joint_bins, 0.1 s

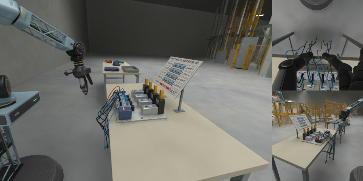R joints 67 39 97 128 -53 60 -32, 545 57 1003, 17 -1 -99, 0 100 -1, 27, tips 0 -26 176, 30 125 157, 0 24 178, -30 125 157. Torso joints 412. Base. Camera 681 -839 1309, 24 92 -32, 97 -23 5

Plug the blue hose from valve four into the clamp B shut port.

132 132 123 135 119 118 130 45 128 128 128 128 128 128 128 128 128 128 128 128 129 128 128 128
